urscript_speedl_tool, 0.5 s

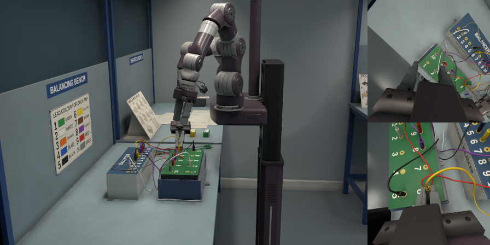R -32 561 1802, -8 75 -66, -99 0 12, 11. L -20 357 1485, -23 97 -11, -48 -1 88, 50. Base. Camera 696, 0 24 97, 100 2 0

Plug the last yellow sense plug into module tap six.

speedl(in_tool([0.009, 0.001, -0.012, 0.00, 0.00, 0.00]), a=5) # right
rq_move(255) # right
speedl(in_tool([0.001, -0.001, 0.001, 0.00, 0.00, 0.00]), a=5) # left
rq_move(119) # left
set_base([0.000, 0.000, 0.000])
